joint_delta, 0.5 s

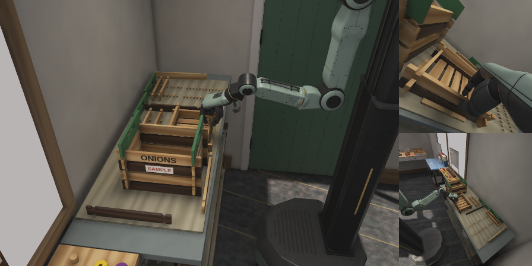R joints -9 -5 112 -22 -67 19, 562 16 104, 11 -16 -98, 98 -17 14, 6, tips 20 38 149, 22 74 150, 8 52 83, -13 47 76. Torso joints 787. Base. Camera 449 1272 948, 10 -81 -58, -99 -12 -1

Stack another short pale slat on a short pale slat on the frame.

R519575478513457450499t500500500i500500500m500500505r500502503 B500500500
